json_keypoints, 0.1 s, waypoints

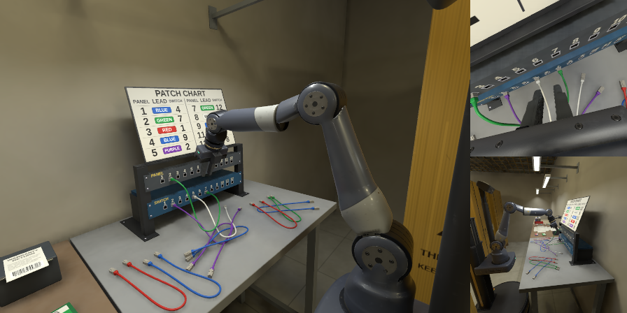R 651 25 1042, 46 -7 -88, -16 -99 -1, 19. Base. Camera -25 585 1298, 66 -71 -22, -74 -68 -3
{"arm": {"points": [595.1, 33.4, 1148.0, 653.8, 44.5, 1042.0, 647.4, 5.5, 1041.8]}, "base": [0.0, 0.0, 0.000]}

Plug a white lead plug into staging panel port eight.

{"arm": {"points": [598.1, -0.1, 1111.5, 658.0, -0.9, 1005.5, 642.0, -39.4, 1005.0]}, "base": [-0.1, 0.2, 0.000]}
